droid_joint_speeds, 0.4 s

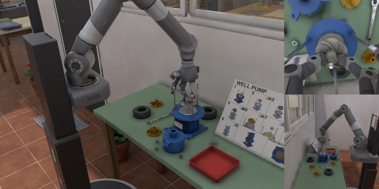R joints 37 31 12 111 -22 45 -114, 513 -231 196, 0 -1 -100, 10 100 0, 20, tips 0 -23 175, 30 98 175, 0 20 177, -30 99 175. Torso joints 840. Camera -330 -1245 891, 44 78 -45, 85 -53 -8

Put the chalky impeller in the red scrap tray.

[0.04, -0.22, 0.05, -0.04, -0.01, 0.30, -0.15, 0.97, 0.000, 0.003, -0.002, 0.000, -0.004, 0.002, 0.000, 0.000, 0.000, 0.000, 0.000, 0.000, 0.000]
